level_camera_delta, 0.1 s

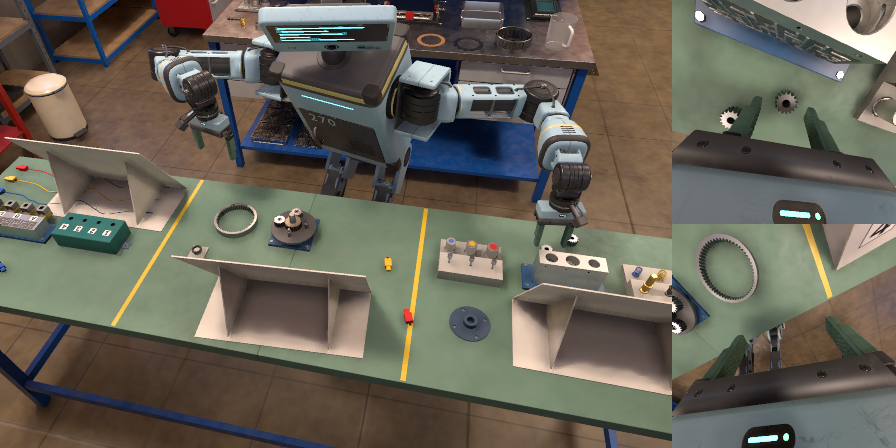R -385 879 1158, 0 100 -1, -88 0 48, 110. L 549 1009 881, -1 99 -14, -100 1 9, 60. Base. Camera 1055, -2 72 69, 100 3 0

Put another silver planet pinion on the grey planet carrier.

L497516498500495500500 B500500500
